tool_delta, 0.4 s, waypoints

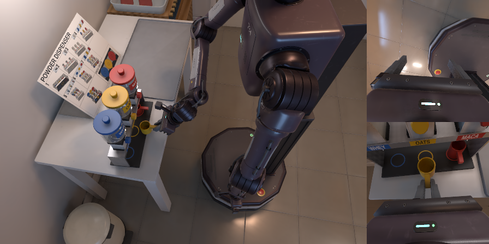R -172 990 548, -65 75 10, 14 -1 99, 13. L 174 1336 312, 0 100 0, -1 0 100, 110. Base. Camera 1807, -5 87 50, 100 6 0

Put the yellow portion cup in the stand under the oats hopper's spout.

R497496506501500500487 L500500500500500500500 B500500500
